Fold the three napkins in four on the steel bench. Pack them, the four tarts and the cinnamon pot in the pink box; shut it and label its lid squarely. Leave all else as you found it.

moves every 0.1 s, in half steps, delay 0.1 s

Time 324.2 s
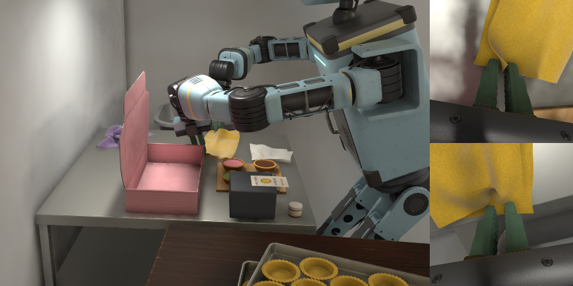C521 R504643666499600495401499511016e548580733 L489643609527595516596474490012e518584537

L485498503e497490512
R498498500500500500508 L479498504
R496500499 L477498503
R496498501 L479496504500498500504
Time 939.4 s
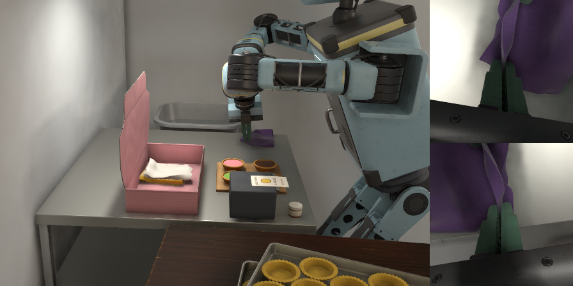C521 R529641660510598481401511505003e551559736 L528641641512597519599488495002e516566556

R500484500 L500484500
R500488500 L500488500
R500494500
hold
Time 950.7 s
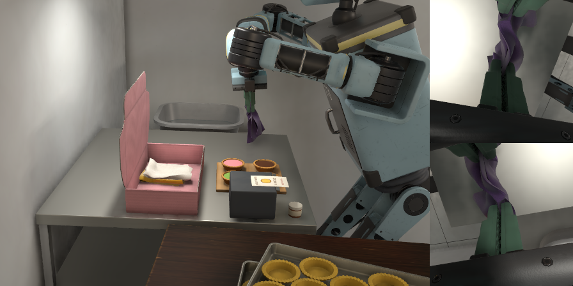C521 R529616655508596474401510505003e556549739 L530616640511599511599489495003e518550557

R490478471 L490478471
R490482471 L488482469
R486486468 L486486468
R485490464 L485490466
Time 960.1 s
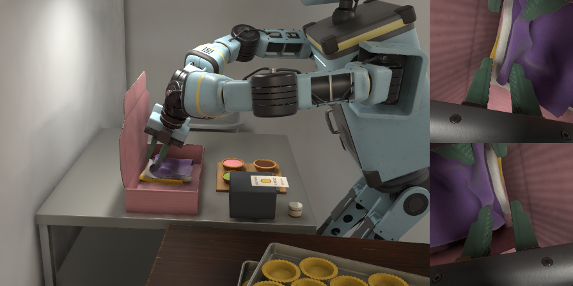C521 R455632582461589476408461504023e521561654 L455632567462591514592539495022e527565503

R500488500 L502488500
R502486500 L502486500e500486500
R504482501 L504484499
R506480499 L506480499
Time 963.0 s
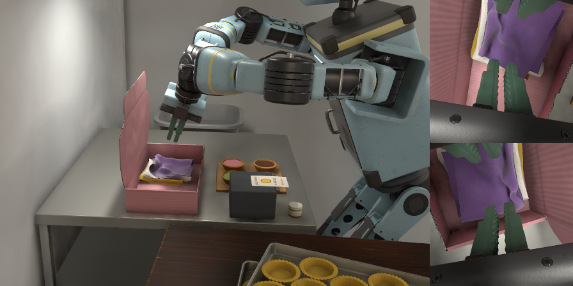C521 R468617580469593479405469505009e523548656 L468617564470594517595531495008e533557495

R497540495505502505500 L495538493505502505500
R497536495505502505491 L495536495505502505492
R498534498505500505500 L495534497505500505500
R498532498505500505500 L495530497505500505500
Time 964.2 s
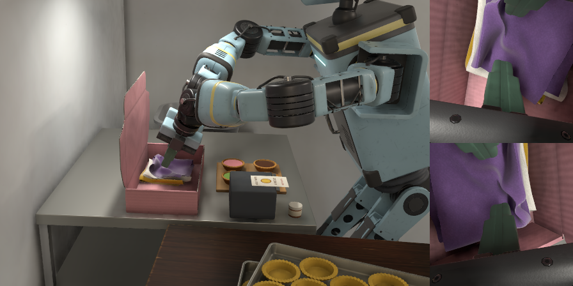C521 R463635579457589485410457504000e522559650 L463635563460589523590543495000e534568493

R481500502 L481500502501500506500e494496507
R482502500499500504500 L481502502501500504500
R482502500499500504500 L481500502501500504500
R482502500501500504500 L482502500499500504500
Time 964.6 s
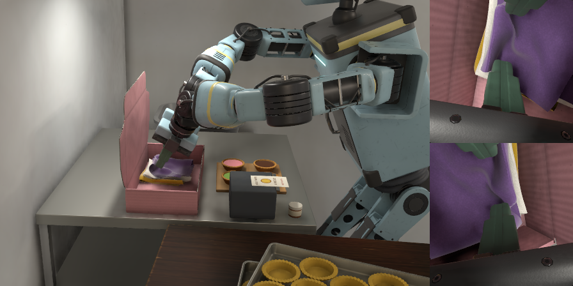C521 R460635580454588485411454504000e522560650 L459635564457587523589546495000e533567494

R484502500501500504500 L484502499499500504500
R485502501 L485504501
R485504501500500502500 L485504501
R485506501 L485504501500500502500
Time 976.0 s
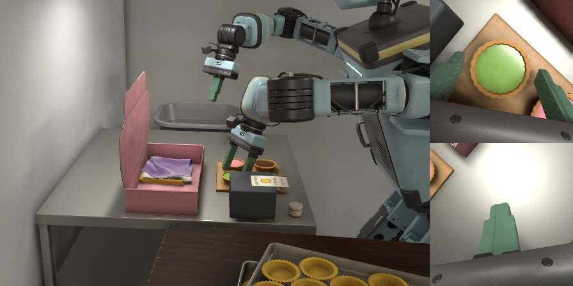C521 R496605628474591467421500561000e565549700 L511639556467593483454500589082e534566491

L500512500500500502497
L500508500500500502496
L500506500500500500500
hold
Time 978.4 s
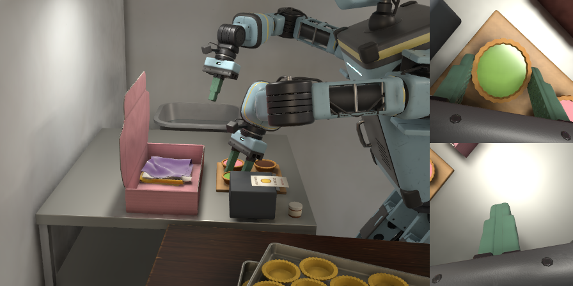C521 R496605628474591467421500561000e565549700 L511642557467593483454500589061e534567492

hold
L500500500500500500496
L500500500500500500509
L500500500500500500497
L500500500500500500509
hold
L500500500500500500510
L500500500500500500506
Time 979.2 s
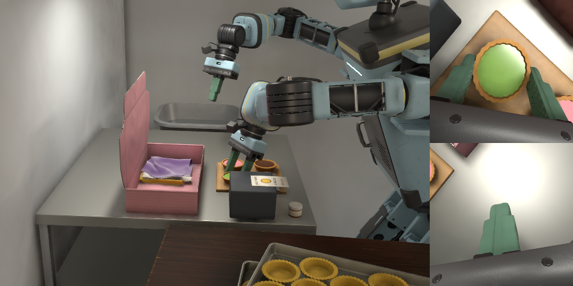C521 R496605628474591467421500561000e565549700 L511642557467593483454500589058e534567492

hold
hold
hold
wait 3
L500496500
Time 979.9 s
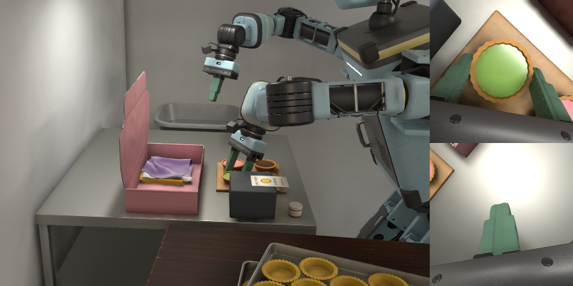C521 R496605628474591467421500561000e565549700 L511642557467593483454500589064e534567492

L500492500
L500490500
L502488500
L502484500
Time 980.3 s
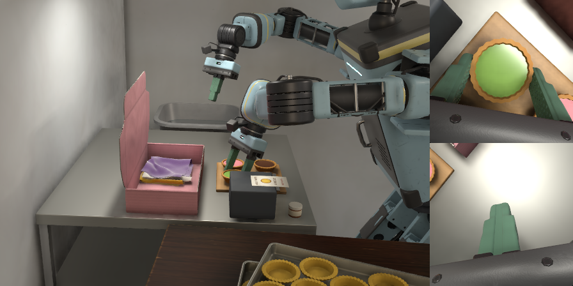C521 R496605628474591467421500561000e565549700 L511640556467593483454500589064e534566491

L500482500
L498484500
L500488500
L500490500
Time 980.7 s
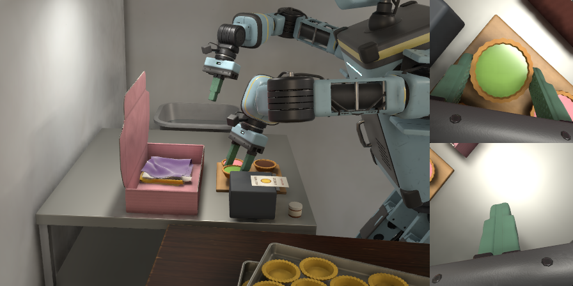C521 R496605628474591467421500561000e565549700 L511637556466593483454500589064e534565491

L500492500
hold
hold
hold
L500492500
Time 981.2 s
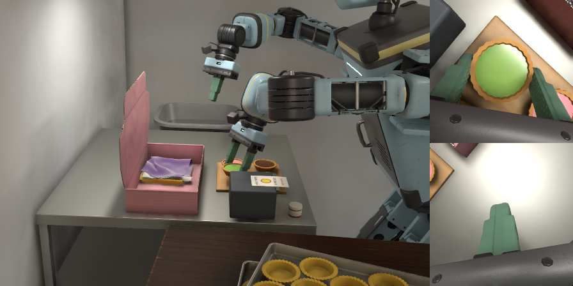C521 R496605628474591467421500561000e565549700 L511635556467593483454500589064e534564491

L498482500e500482500
L497474497
L495470497
L493468494
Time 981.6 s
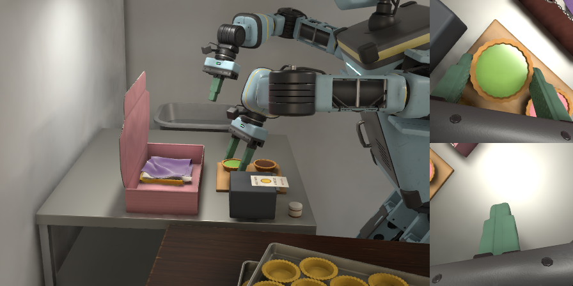C521 R496605628474591467421500561000e565550701 L511631556467593483454500589064e534561490

L491468494500498500500
L491470494
L487470493
L488476491
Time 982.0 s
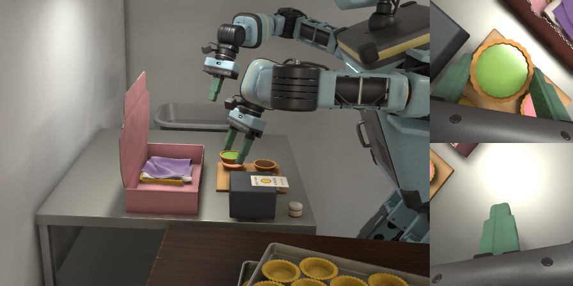C521 R496605628474591467421500561000e565549701 L509624555467593483453500588064e535558489

L488482491500498500500
L484488490
L478492487500498500500
L473492484500496500500
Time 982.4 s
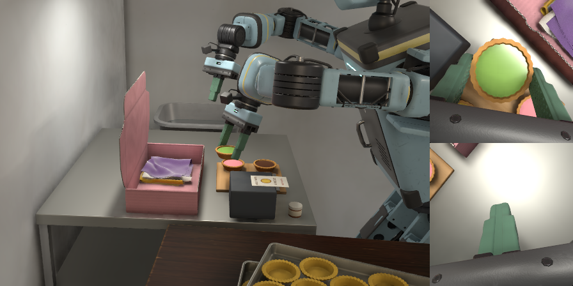C521 R496605628474591467421500561000e565549701 L505621552467593482452500588064e536556486

L469492481
L465494480500496500500e504492493
L462496479500496500500
L458496476500496500500
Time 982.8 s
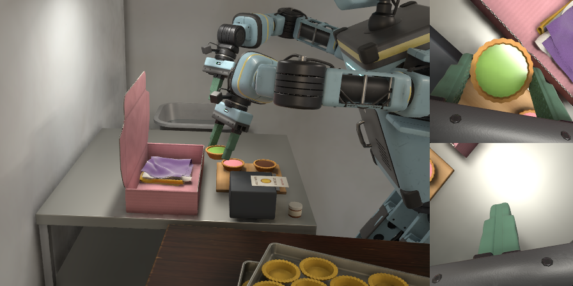C521 R496605628474591467421500561000e565550701 L498620549468593481450500586064e537556485

L459496474500496500500
L460498477500496500500
L460498479500496500500
L460500479500496502500
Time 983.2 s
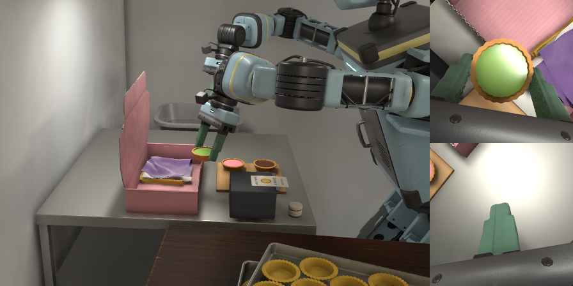C521 R496605628474591467421500561000e565550701 L489619544469593480447500585064e537556484

L460500479500496502500
L460502477500494500500e499498504
L458502476500494500500
L456504476500494500500
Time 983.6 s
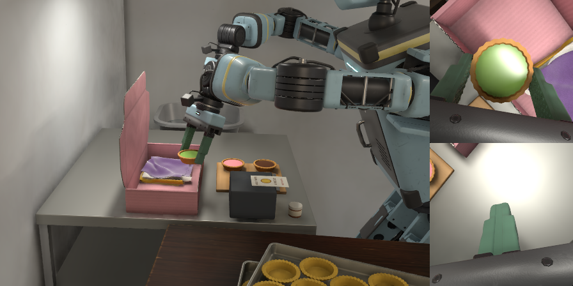C521 R496605628474591467421500561000e565549701 L479619538469593479444500583064e537556484

L458508476500494500500
L460506479
L464506480500496502500
L469506485
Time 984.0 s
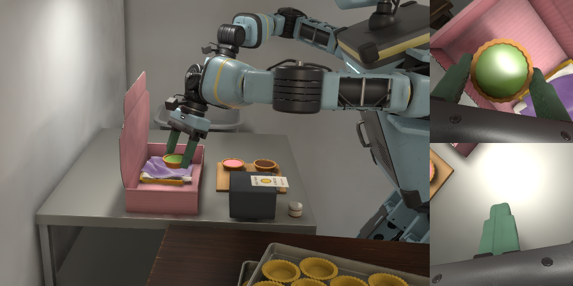C521 R496605628474591467421500561000e565549700 L471621534470593478441500581064e536558486

L474508488500496500500
L479510491
L483514492
L483516492
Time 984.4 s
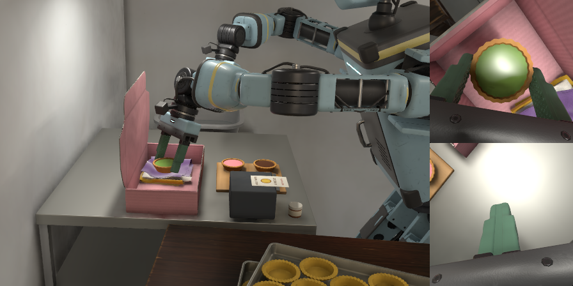C521 R496605628474591467421500561000e565549700 L466623532471593477439500579064e535560488

L483520492
L485522495
L487526495500498500500
L487526495e498506510
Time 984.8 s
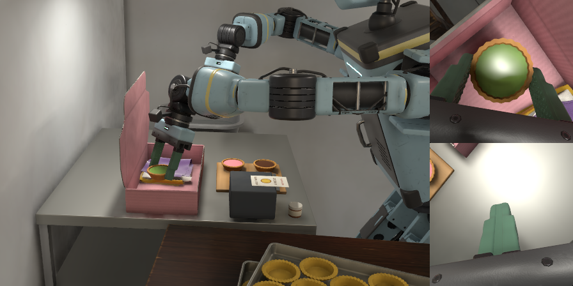C521 R496605628474591467421500561000e565549700 L462628530471593477439500579064e534564490

L489526495e496508509
L490524498
L490524498
L493522496
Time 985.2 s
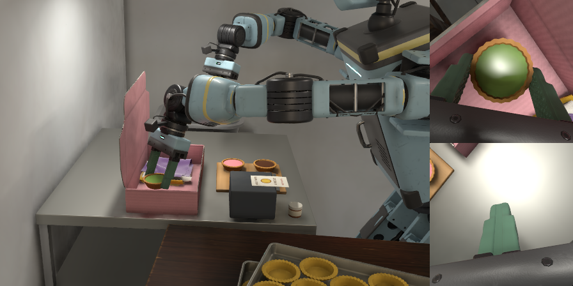C521 R496605628474591467421500561000e565550701 L460633529471593477438500579064e534566492

L495520497
L496516499
L498512500
hold
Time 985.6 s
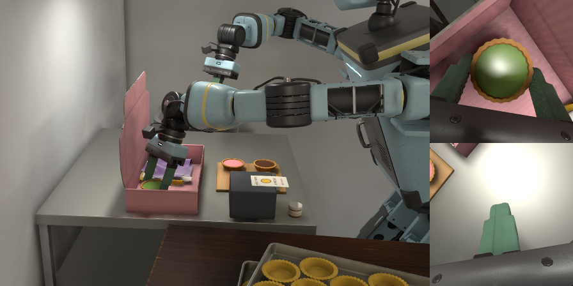C521 R496605628474591467421500561000e565550701 L459637529471593477438500579064e533569493

hold
hold
L496502499
L495504497
L493506496
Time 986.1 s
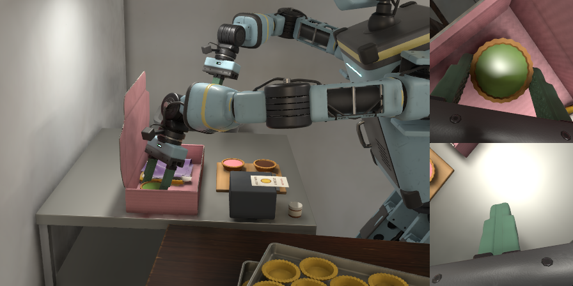C521 R496605628474591467421500561000e565550701 L458638529471593477438500579064e533569494

L493508496
L493510496
L493508496
L493508496
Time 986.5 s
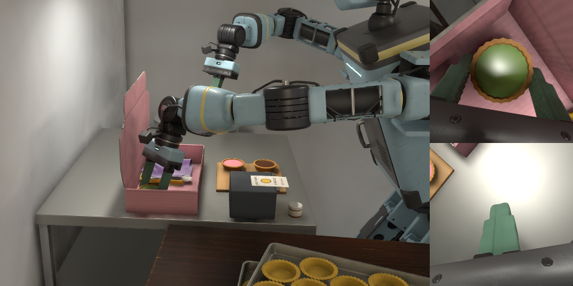C521 R496605628474591467421500561000e565550701 L457640528471593477438500579064e533570495

L495506497
L496506499
L496504499
L498504500
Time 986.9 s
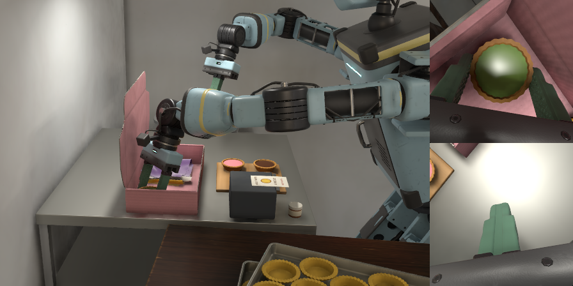C521 R496605628474591467421500561000e565550701 L456641527471593477438500579064e533571496

L498504500
hold
L500502498500498500509
hold
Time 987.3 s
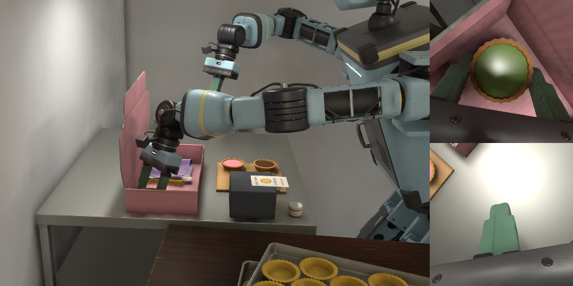C521 R496605628474591467421500561000e565550701 L455642527471593477438500579067e533572496

L500502500500500500500
hold
L500500500
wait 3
L500496500
L502492502
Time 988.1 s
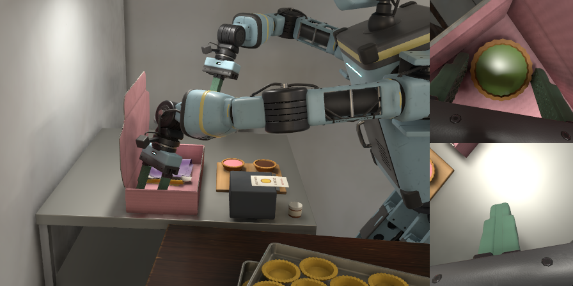C521 R496605628474591467421500561000e565550701 L455642527471593477438500578073e533572496

L503488503
L503484503
L505480503
L507480506
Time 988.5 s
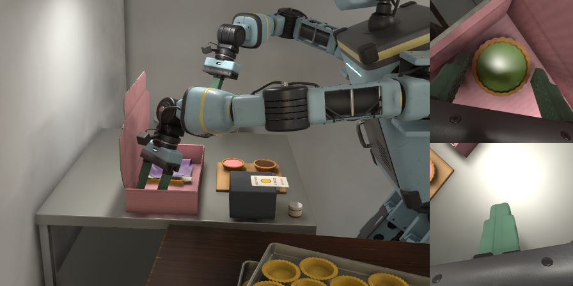C521 R496605628474591467421500561000e565550701 L456640527471593477438500578073e533571495

L507480506
L509478506e501480496
L510474508
L514472511
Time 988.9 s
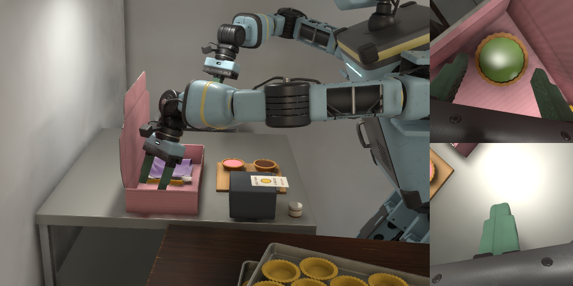C521 R496605628474591467421500561000e565550701 L458635529471593477438500578073e533568494

L519470514
L521464517500502500500
L526466520
L528468523
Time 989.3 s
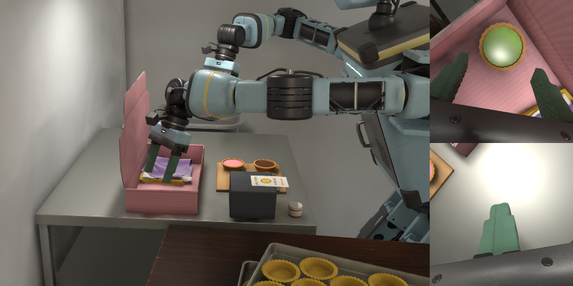C521 R496605628474591467421500561000e565549701 L462627532470593477439500579073e534562492

L529474525500502500500
L531482527500502500503
L534488530500502500500
L537492535e499486506
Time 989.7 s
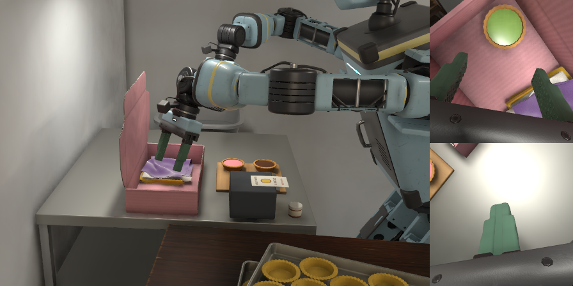C521 R496605628474591467421500561000e565549701 L468622537470593477439500580076e534560491

L542494542500504500500
L547496549500504500504
L550496552500504498500
L552496554500506498500
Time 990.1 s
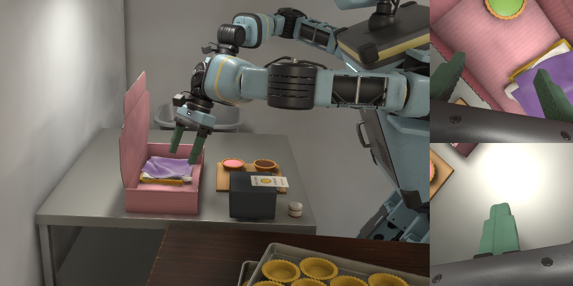C521 R496605628474591467421500561000e565550701 L477621546469593478441499581080e534558492

L551498556500506500500
L551498556500506500504e494492529
L550498552e496488530
L548498550500504500500
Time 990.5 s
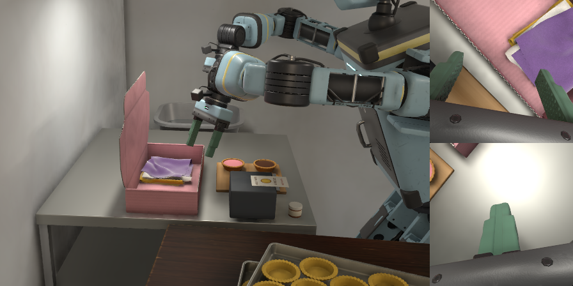C521 R496605628474591467421500561000e565549701 L490620559468593480445500584084e533556499

L543500544500506500500
L538502539500506498500
L533502534500504498500
L531506527500504500500
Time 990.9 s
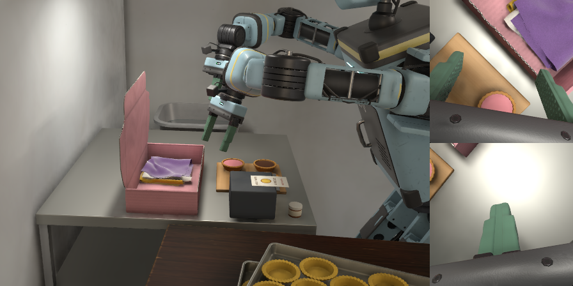C521 R496605628474591467421500561000e565549700 L498620567468593481448500585084e532556503

L531510525500504500500
L531512525500504500500
L529516525500504500500
L529518525500504500500
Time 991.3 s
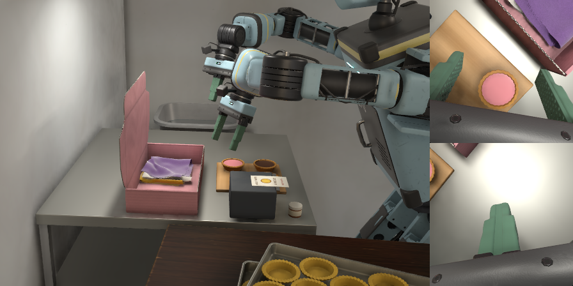C521 R496605628474591467421500561000e565549700 L505622573467593482450500587084e532557507

L526518522
L524518520500504500500e498504520
L521518517
L517514514500502500500
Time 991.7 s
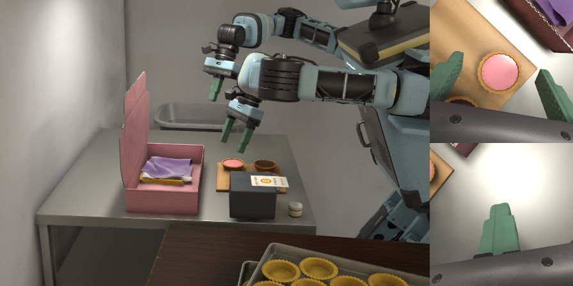C521 R496605628474591467421500561000e565549701 L511626578467593483453500588084e531559511

L512510511500502500500
L507510506
L503506503
hold
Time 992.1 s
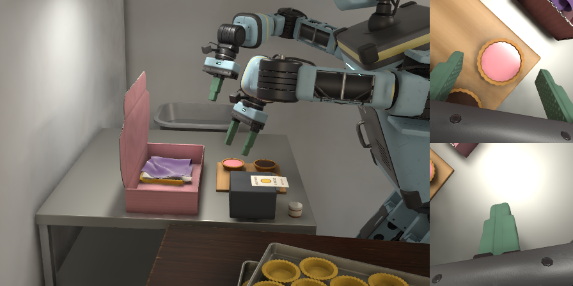C521 R496605628474591467421500561000e565550701 L514628580466593483454500589084e531560514

hold
L498506500
L498512500500498502500
L498518500
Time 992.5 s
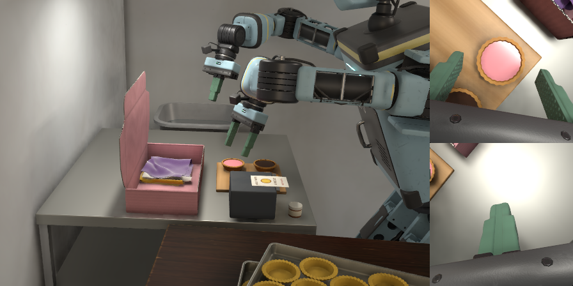C521 R496605628474591467421500561000e565550701 L514629580466593483454500589084e531561514

L498520500498498502500
L496522501497496503500
L496522501499496504497
L498520500500498502500
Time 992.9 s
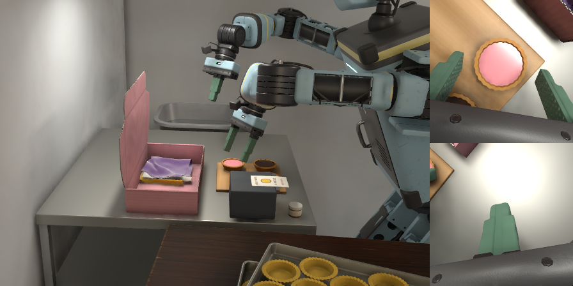C521 R496605628474591467421500561000e565550701 L513634580465592481452500588083e531563515

L498518500
L498518500
L498516500500500500497
L498516500500500500496
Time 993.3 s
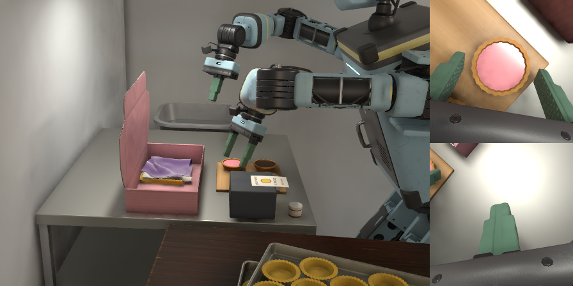C521 R496605628474591467421500561000e565550701 L513638580465591480451500587078e531567516

L498514500e501502504
L498510500
L498506500
hold
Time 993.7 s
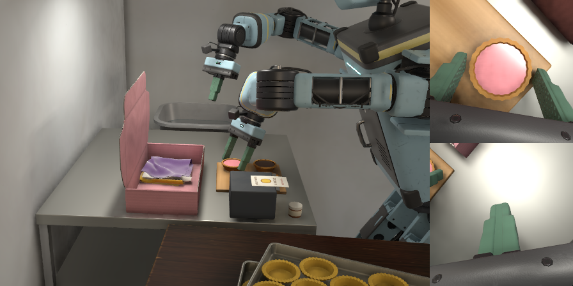C521 R497605628474591467421500561000e565549701 L512641580465591480451500587077e531567517

hold
L500500500500500500497
hold
L500500500500500500497
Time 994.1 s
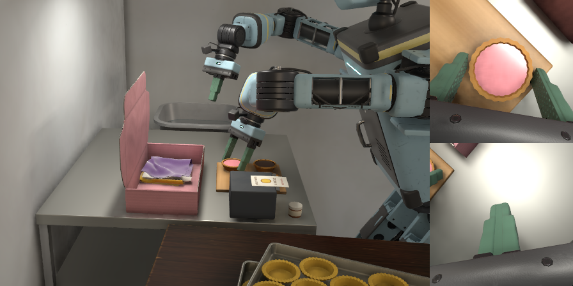C521 R496605628474591467421500561000e565549701 L512641580465591480451500587074e531567517

hold
L500500500500500500497
hold
L500500500500500500497
